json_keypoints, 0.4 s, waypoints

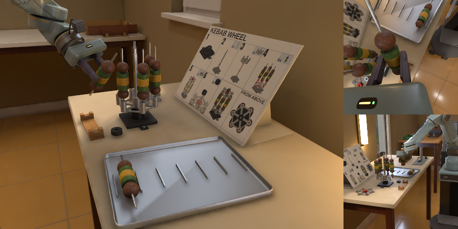R 386 -336 191, -60 -44 -67, -52 85 -8, 32. Base. Camera -280 -243 390, 83 -37 -42, -41 -91 1
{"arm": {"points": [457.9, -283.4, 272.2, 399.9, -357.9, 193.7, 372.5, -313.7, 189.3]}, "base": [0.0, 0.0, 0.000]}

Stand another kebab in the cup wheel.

{"arm": {"points": [554.7, -277.3, 247.5, 482.6, -364.3, 206.1, 468.6, -350.1, 205.3]}, "base": [-0.1, 0.0, 0.000]}
